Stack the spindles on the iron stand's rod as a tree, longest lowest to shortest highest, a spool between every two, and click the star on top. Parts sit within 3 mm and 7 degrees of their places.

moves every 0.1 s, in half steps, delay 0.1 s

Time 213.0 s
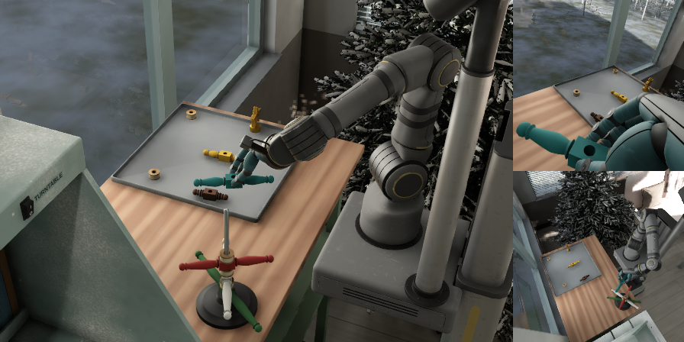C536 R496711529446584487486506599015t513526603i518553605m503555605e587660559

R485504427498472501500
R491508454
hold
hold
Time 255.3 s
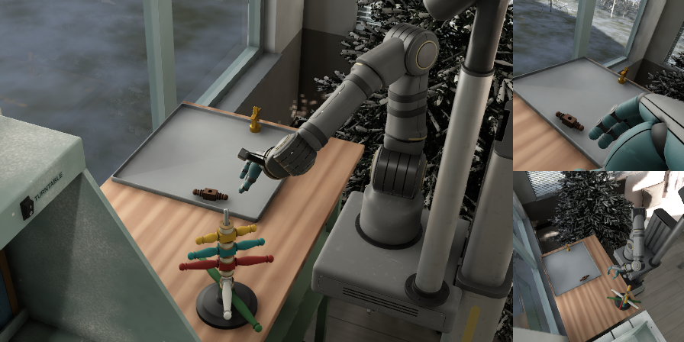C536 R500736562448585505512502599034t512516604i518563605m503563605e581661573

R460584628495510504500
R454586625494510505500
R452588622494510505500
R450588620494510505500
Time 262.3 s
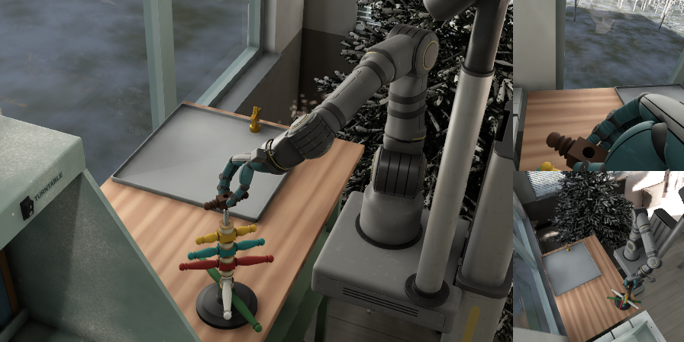C536 R494712518456584467449507586015t514523604i517551605m503551604e580661571

hold
R500506500504498505500
R502512499508498509500
R502518499508500509500
R501524502
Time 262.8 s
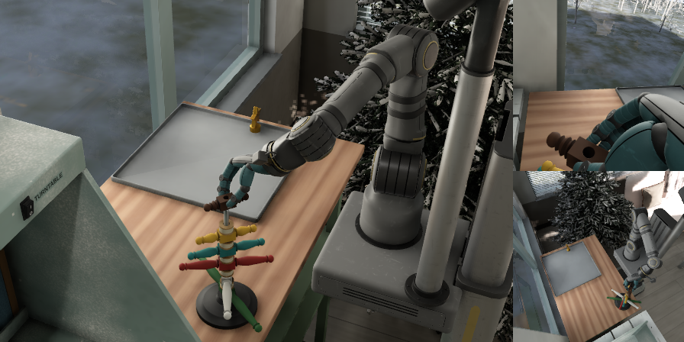C536 R494713518454583469449504586015t514523604i517551605m503551604e580661570

R500536503t500517494i500488496m500494498
R500544503
R500548503
R500544503t500513496i500491497m501496498
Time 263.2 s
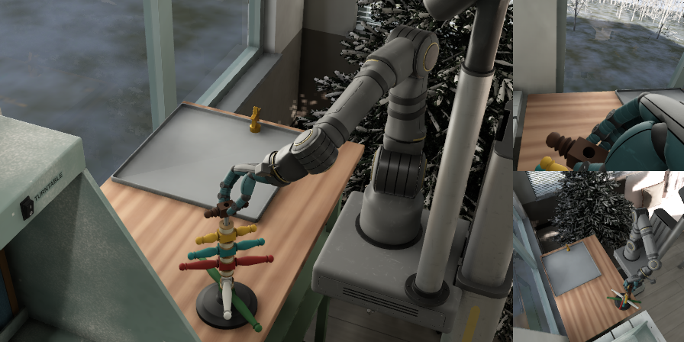C536 R494718518452583470449501586016t513523604i518551605m503551605e580660568

R500532503t500505499i500497499m500498499
Rt501500500i500501500m500501500
Rt501499500i499502500
Rt500498500i500502500m500502500
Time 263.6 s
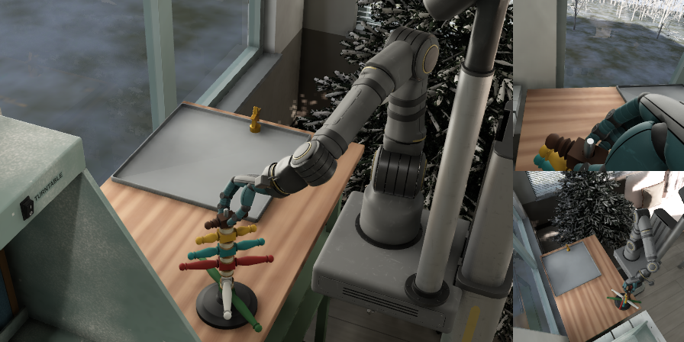C536 R494723518452583470449501586018t514522604i518553605m503553605e580660567

Rt500498500i500502500m500502500
Rm500502500
Ri500502500m500503500
Rt499501500i500502500m500503500
Ri500502500
Ri500502500
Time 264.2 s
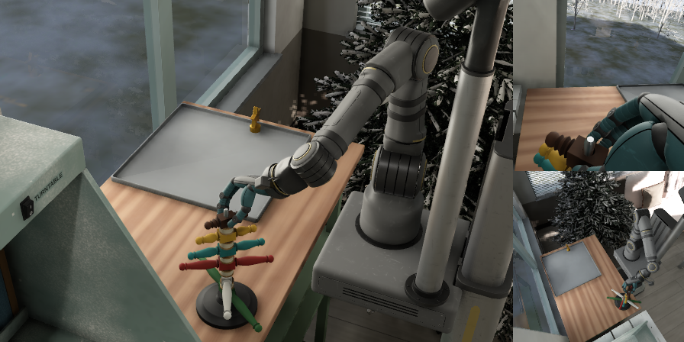C536 R494723518452583470449501586024t513520604i518556605m503557605e580660567

hold
hold
hold
hold
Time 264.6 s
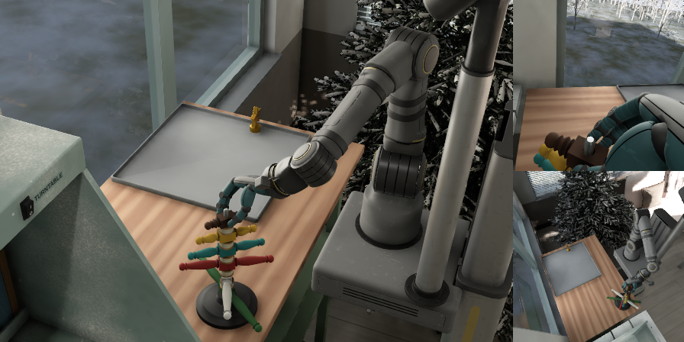C536 R494723518452583470449501586024t513521604i518558605m503557605e580660567

R512484508t500494500i500506500m500507500
R525470521e508506548
R539458548502498499500e516514583
R543460578503498495500t500500501i500501500m501500500e524524606
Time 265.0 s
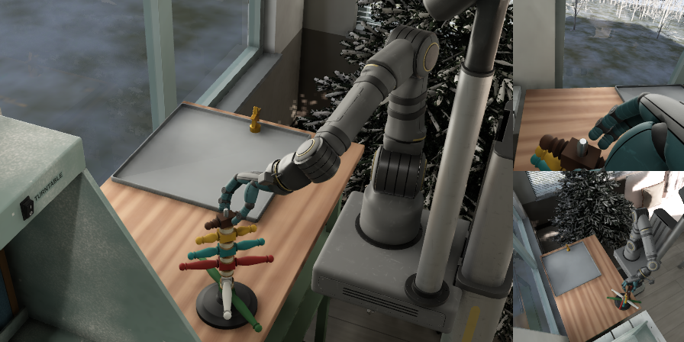C536 R497720520452583470449501586035t513516604i518563605m503564605e581661573

R533480610505494491500t500509500i500495500m500497500e533536617
R519504629507492487500t500503500i500498500m500499500e539544615
R508524643510488484500t500506499i500497500m500499500e544552606
R503532647515486480500t500498500i500499500m500498500e547556593
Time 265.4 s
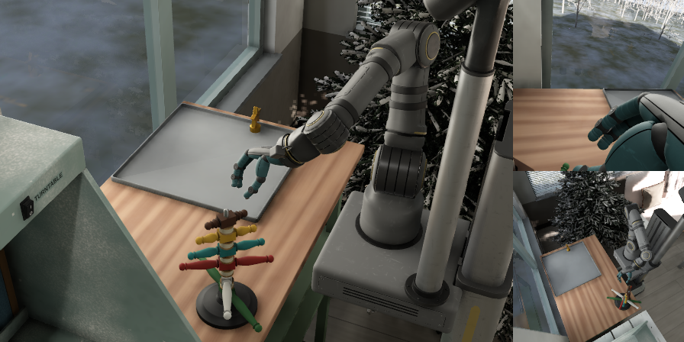C536 R501718538458586471446502584028t513521604i518560605m503562605e586667591

R500536649518484478500e550558581
R500536649518482475500e547558567
R499536648520482474500e545554556
R499536648524480473500e541548544
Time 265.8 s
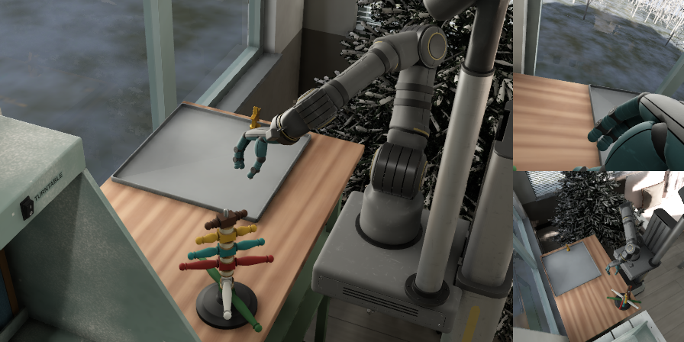C536 R502724561472593476438502579028t513519604i518559605m503560605e594676603

R499536648526478471500e535540534
R499536648529478472500i500501500e530534524
R500536646529476472500e524528520
R500538646530476473500e519522513
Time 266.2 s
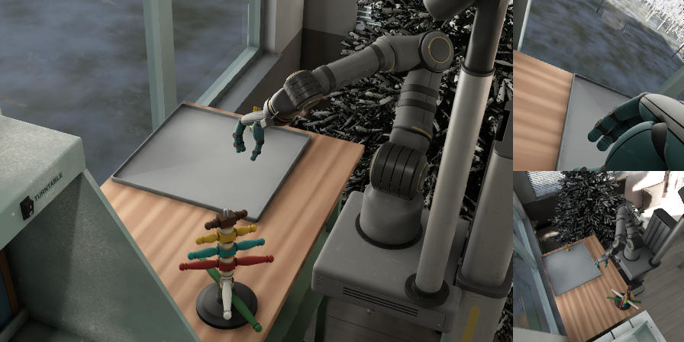C536 R502730584488598487429501571029t513519604i518560605m503560605e599682607

R500538646530476473500e512518511
R500538646531478475500e506514511
R500536646532478476500e500512510
R500536646534476478500e496510511
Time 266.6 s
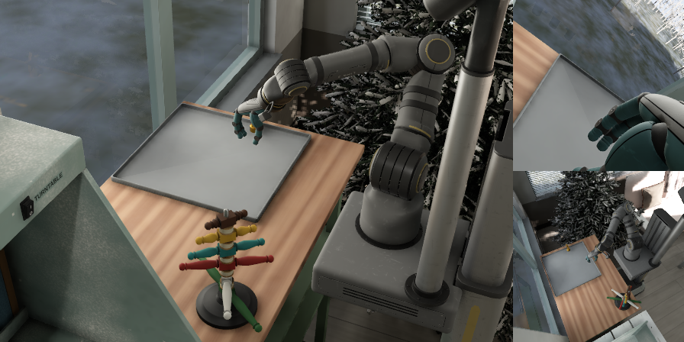C536 R503736607503600502421501562029t513519604i518560605m503560605e600685609

R500538646534476478500e493510511
R499538645535476479500e490510513
R499538645535476479500e487512513
R502538645536476481500e484514515
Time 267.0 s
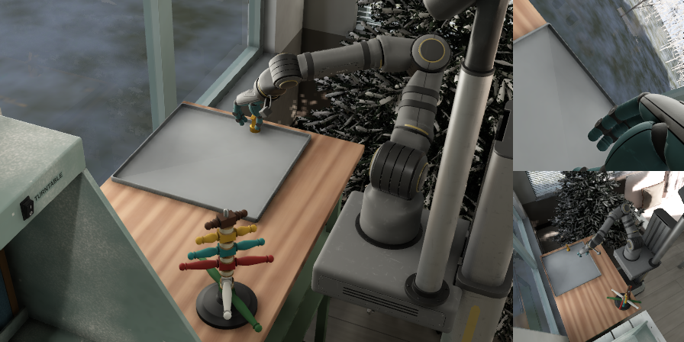C536 R503742630513597520414501551029t513519604i518560605m503560605e599687611

R502538645537476483500e484518518
R502538645537478483500e484522521
R501540644537478485500e483528524
R501542638536478487500e483532524
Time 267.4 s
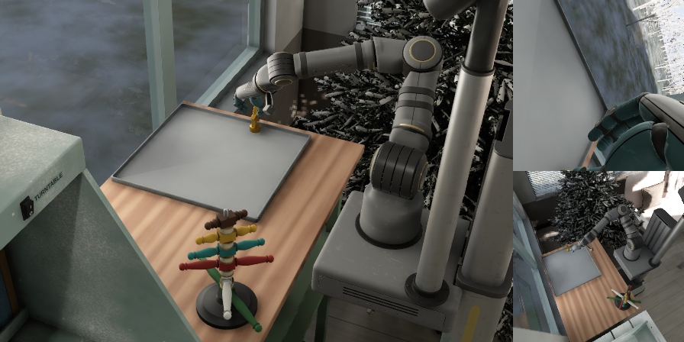C536 R504747653518590540409501541029t513519604i518560605m503560605e597690615

R501548628531480490500e485538525
R504554613525484493500e486542527
R504554587517490496500
R504548562510494497500
